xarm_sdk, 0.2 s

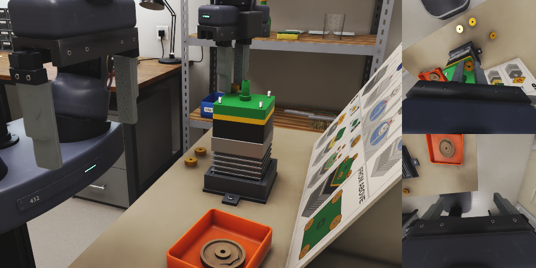R 450 -190 176, 0 0 -100, 9 -100 0, 110. L 476 103 164, 0 0 -100, 42 91 0, 21. Camera 691 -430 301, -42 83 -37, 89 46 0
right.set_servo_cartesian([450.2, -189.7, 176.4, -179.9, 0.3, 5.3])
right.set_gripper_position(848)
left.set_servo_cartesian([476.3, 103.2, 163.7, -180.0, 0.0, 155.1])
left.set_gripper_position(164)

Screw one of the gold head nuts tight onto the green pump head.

right.set_servo_cartesian([450.1, -189.7, 176.5, -180.0, 0.2, 5.3])
left.set_servo_cartesian([475.5, 102.5, 164.0, -180.0, -0.1, 143.1])
left.set_gripper_position(2)
